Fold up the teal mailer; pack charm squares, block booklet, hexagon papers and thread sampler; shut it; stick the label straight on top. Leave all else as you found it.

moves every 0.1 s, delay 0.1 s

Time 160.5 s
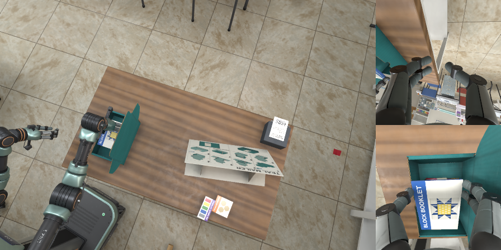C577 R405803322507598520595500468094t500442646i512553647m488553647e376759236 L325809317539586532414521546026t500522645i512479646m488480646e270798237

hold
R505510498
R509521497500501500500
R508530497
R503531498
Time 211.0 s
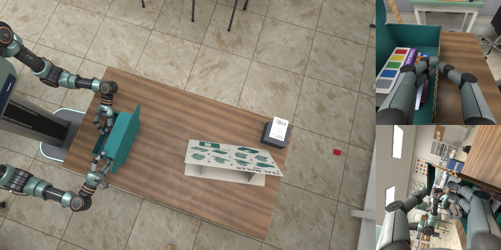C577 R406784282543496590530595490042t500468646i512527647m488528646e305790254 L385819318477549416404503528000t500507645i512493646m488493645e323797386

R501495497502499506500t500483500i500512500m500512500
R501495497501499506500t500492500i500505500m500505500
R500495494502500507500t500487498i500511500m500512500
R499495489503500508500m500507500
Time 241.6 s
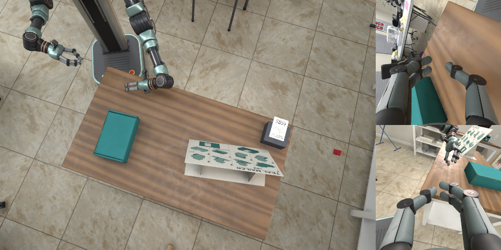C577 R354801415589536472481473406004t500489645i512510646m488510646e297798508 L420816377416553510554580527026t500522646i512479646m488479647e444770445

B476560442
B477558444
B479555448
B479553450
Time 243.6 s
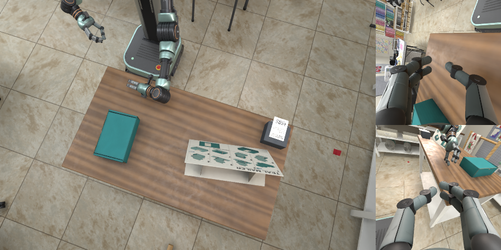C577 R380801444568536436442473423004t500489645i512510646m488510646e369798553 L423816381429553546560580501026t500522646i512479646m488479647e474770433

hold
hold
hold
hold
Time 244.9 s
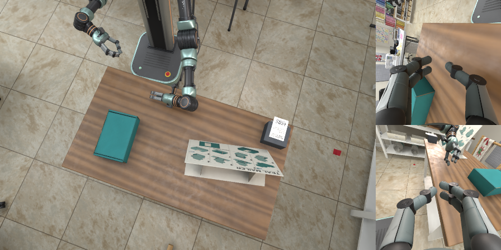C577 R412801416577536447454473415004t500489645i512510646m488510646e385798523 L465816361423553534559580510026t500522646i512479646m488479647e507770419

B534558550
B534559551
B533556549
B531553547
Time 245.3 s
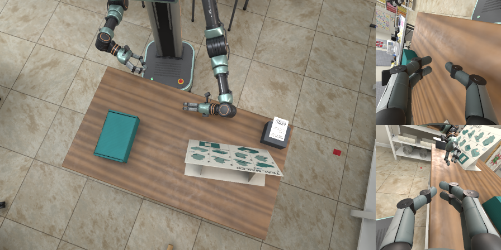C577 R449801394584536459468473409004t500489645i512510646m488510646e405798496 L508816347418553523557580519026t500522646i512479646m488479647e541771411

B529549543
B526543537
B521535530
B516526523
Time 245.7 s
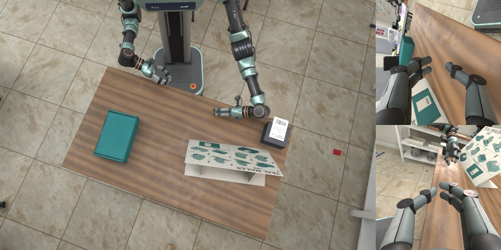C577 R479801381588536469478473406004t500489645i512510646m488510646e424798477 L543816341416553513554580525026t500522646i512479646m488479647e568771409

B510516515
B505507507
hold
hold
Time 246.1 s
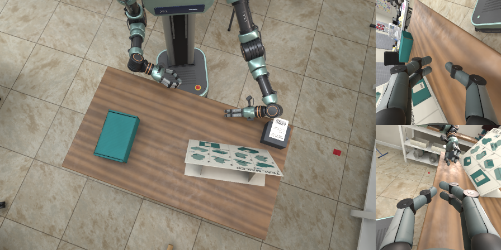C577 R485801379589536472481473406004t500489645i512510646m488510646e428798473 L551816341416553511554580526026t500522646i512479646m488479647e574771409

hold
hold
hold
hold
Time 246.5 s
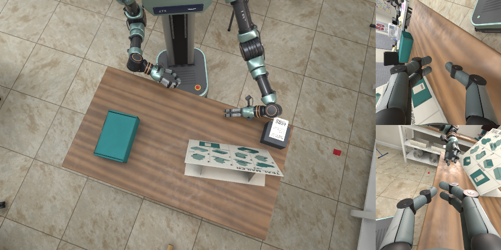C577 R485801379589536472481473406004t500489645i512510646m488510646e428798473 L551816341416553511554580527026t500522646i512479646m488479647e574770409

hold
hold
hold
hold
L515500500498495501500
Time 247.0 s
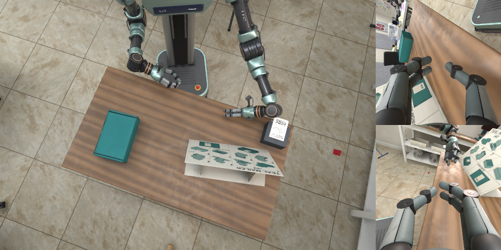C577 R485801379589536472481473406004t500489645i512510646m488510646e428798473 L551816341416553511554580526026t500522646i512479646m488479647e574770409

L531502499495489502500
L546507499493481503500
L553509499491475504500
L559507500488470505500
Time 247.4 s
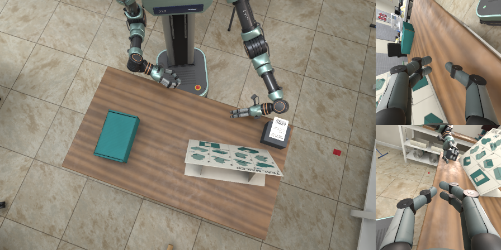C577 R485801379589536472481473406004t500489645i512510646m488510646e428798473 L565818339414550490545584530026t500522646i512479646m488479647e585773419

L560502502486468506500
L560496504485468506500
L559491506485468505500
L559488507485468504500
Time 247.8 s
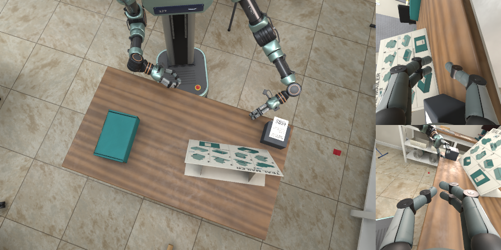C577 R485801379589536472481473406004t500489645i512510646m488510646e428798473 L592818338426537444524593529026t500522646i512479646m488479647e598776441

L555487507487470504500
L548490505491474502500
L543493504494477501500
L532496501496484501500
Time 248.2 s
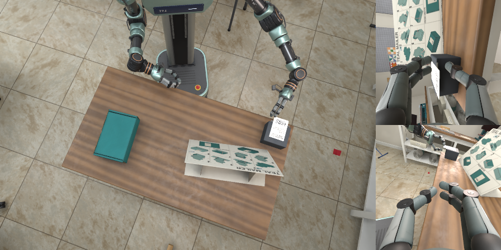C577 R485801379589536472481473406004t500489645i512510646m488510646e428798473 L615814340455523414511597521026t500522646i512479646m488479647e604774456

L522498500498489501500
L511499500499494500500
L503499501
hold
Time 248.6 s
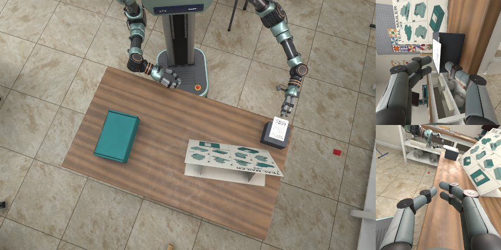C577 R485801379589536472481473406004t500489645i512510646m488510646e428798473 L624813340467521408507598520026t500522646i512479646m488479647e605773458

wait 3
L498498500
hold
L498498500
hold
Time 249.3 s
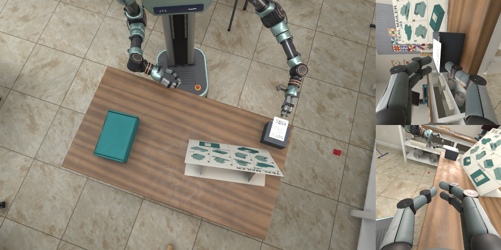C577 R485801379589536472481473406004t500489645i512510646m488510646e428798473 L623813339467521408507598520026t500522646i512479646m488479647e605774458

hold
L496501494
L493503487500499500500
L492503484
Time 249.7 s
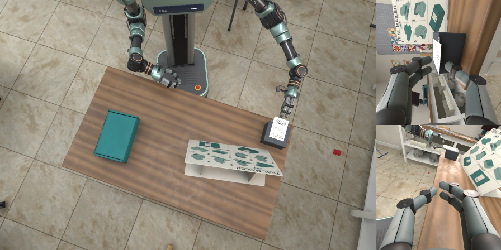C577 R485801379589536472481473406004t500489645i512510646m488510646e428798473 L622814337467521408507598519026t500522646i512479646m488479647e603775455

L492503485t500495500i500504500m500504500
L495501490t500494500i500505500m500505500
Lm500505500
L499499501t500494500i500505500m500505500
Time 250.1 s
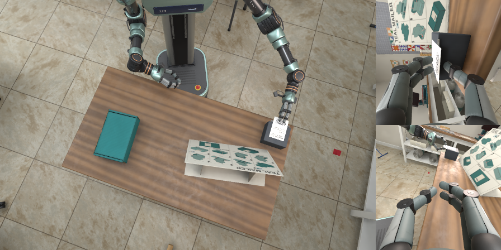C577 R485801379589536472481473406004t500489645i512510646m488510646e428798473 L620815332467521408507598520017t500517646i512483646m488483647e601777450

L499499501t500494500i500505500m500505500
Lt500494500i500505500m500505500
Lt500494500i500505500m500505500
Lt500494500i500505500m500505500
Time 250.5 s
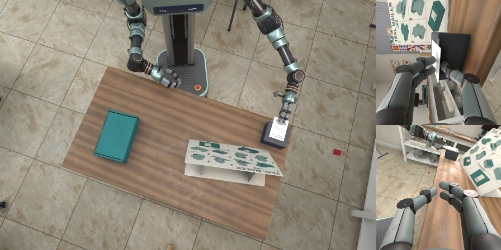C577 R485801379589536472481473406004t500489645i512510646m488510646e428798473 L620815332467521408507598520006t500511646i512488647m488488647e600777450

Lt500494500i500505500m500505500
Li500505500m500506500
Lt500499500i500501500m500501500
Lt500495497i500503498m500504498
